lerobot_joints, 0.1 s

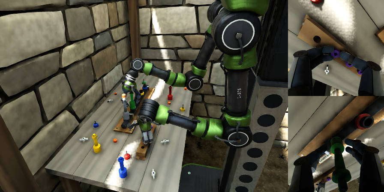R joints -16 11 104 22 -85 146, 537 -55 889, -3 -4 -100, -58 -81 5, 45, tips 0 -31 145, 12 31 146, -12 32 147. L joints 4 -17 123 34 -84 124, 387 178 831, 0 0 -100, 56 -83 0, 13, tips 0 16 129, 12 -13 131, -12 -13 132. Torso joints 621. Base. Camera 176 835 1476, 26 -83 -50, -96 -27 -5
{"right_j1.pos": -15.7, "right_j2.pos": 11.5, "right_j3.pos": 104.2, "right_j4.pos": 22.0, "right_j5.pos": -85.3, "right_j6.pos": 145.8, "right_grip.pos": 36, "right_thumb_x.pos": 0.0, "right_thumb_y.pos": -31.0, "right_thumb_z.pos": 144.5, "right_index_x.pos": 11.5, "right_index_y.pos": 30.6, "right_index_z.pos": 146.1, "right_middle_x.pos": -11.5, "right_middle_y.pos": 32.0, "right_middle_z.pos": 146.5, "left_j1.pos": 3.6, "left_j2.pos": -17.0, "left_j3.pos": 123.5, "left_j4.pos": 34.0, "left_j5.pos": -84.5, "left_j6.pos": 123.8, "left_grip.pos": 10, "left_thumb_x.pos": 0.0, "left_thumb_y.pos": 16.4, "left_thumb_z.pos": 129.3, "left_index_x.pos": 11.5, "left_index_y.pos": -13.0, "left_index_z.pos": 131.5, "left_middle_x.pos": -11.5, "left_middle_y.pos": -13.4, "left_middle_z.pos": 131.5, "t1.pos": 620.6, "forward.pos": 0.0, "left.pos": 0.0, "turn_left.pos": 0.0}

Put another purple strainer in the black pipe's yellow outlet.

{"right_j1.pos": -15.8, "right_j2.pos": 13.3, "right_j3.pos": 107.6, "right_j4.pos": 21.9, "right_j5.pos": -90.3, "right_j6.pos": 147.8, "right_grip.pos": 38, "right_thumb_x.pos": 0.0, "right_thumb_y.pos": -32.8, "right_thumb_z.pos": 144.8, "right_index_x.pos": 11.5, "right_index_y.pos": 31.8, "right_index_z.pos": 146.0, "right_middle_x.pos": -11.5, "right_middle_y.pos": 32.4, "right_middle_z.pos": 146.5, "left_j1.pos": 3.6, "left_j2.pos": -16.7, "left_j3.pos": 124.3, "left_j4.pos": 33.8, "left_j5.pos": -85.5, "left_j6.pos": 124.6, "left_grip.pos": 7, "left_thumb_x.pos": 0.0, "left_thumb_y.pos": 14.4, "left_thumb_z.pos": 128.3, "left_index_x.pos": 11.5, "left_index_y.pos": -11.0, "left_index_z.pos": 129.5, "left_middle_x.pos": -11.5, "left_middle_y.pos": -11.4, "left_middle_z.pos": 129.5, "t1.pos": 620.4, "forward.pos": -0.1, "left.pos": 0.2, "turn_left.pos": 0.0}
